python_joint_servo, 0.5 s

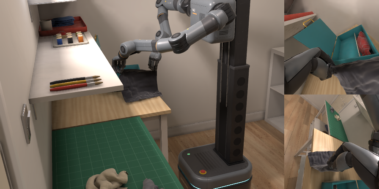R joints 49 88 -101 143 -1 -36 55, 369 -151 941, 15 -14 -98, 60 80 -2, 0, tips 14 43 124, 24 48 124, 6 51 125, -13 47 121. L joints 64 20 -72 76 71 -37 -4, 596 -162 956, 4 -13 -99, -35 93 -14, 0, tips 17 -43 121, 24 -56 124, 6 -53 123, -13 -52 121. Torso joints 757. Base. Camera 970 1757 1581, -24 -90 -38, -96 28 -6
right.servo_j([0.862, 1.541, -1.770, 2.502, -0.018, -0.628, 0.960])
right.gripper.move(0.000)
right.move_thumb(0.014, 0.043, 0.124)
right.move_index(0.024, 0.048, 0.124)
right.move_middle(0.006, 0.051, 0.125)
right.move_ring(-0.013, 0.047, 0.121)
left.servo_j([1.119, 0.346, -1.258, 1.323, 1.231, -0.653, -0.068])
left.gripper.move(0.000)
left.move_thumb(0.017, -0.043, 0.121)
left.move_index(0.024, -0.056, 0.124)
left.move_middle(0.006, -0.053, 0.123)
left.move_ring(-0.013, -0.052, 0.121)
torso.move(0.757)
base.move(0.000, 0.000, 0.000)

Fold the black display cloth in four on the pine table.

right.servo_j([0.894, 1.544, -1.804, 2.501, -0.025, -0.621, 0.973])
right.move_thumb(0.020, 0.072, 0.111)
right.move_index(0.022, 0.034, 0.117)
right.move_middle(0.006, 0.041, 0.121)
left.servo_j([1.116, 0.347, -1.258, 1.325, 1.232, -0.651, -0.069])
left.move_thumb(0.020, -0.061, 0.112)
left.move_index(0.023, -0.043, 0.119)
left.move_middle(0.006, -0.051, 0.121)
left.move_ring(-0.013, -0.053, 0.121)
